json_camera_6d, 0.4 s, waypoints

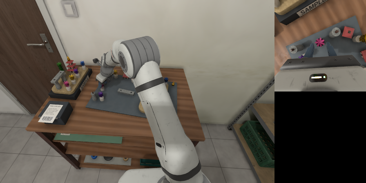R -227 -49 871, -35 50 79, 50 -61 61, 43. Camera 651, 0 -71 -71
{"arm": {"position": [-0.227, -0.049, 0.871], "rotation": [-0.788, -0.614, 0.036, 0.504, -0.612, 0.609], "gripper": 0.043}}

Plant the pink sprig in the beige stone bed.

{"arm": {"position": [-0.235, -0.024, 0.903], "rotation": [-0.787, -0.615, 0.036, 0.505, -0.611, 0.609], "gripper": 0.043}}
